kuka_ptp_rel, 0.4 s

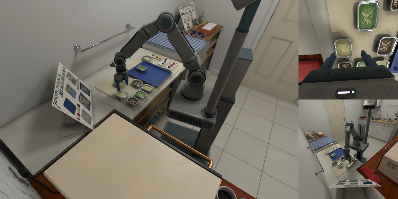R joints -5 33 16 105 -13 44 39, 538 148 95, 0 -1 -100, -19 -98 1, 83. Torso joints 498. Base. Camera 26 967 872, 25 -68 -69, -93 -38 3

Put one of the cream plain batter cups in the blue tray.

PTP_REL {A1 -2.00, A2 0.68, A3 -0.03, A4 -1.23, A5 -0.08, A6 0.58, A7 1.85}
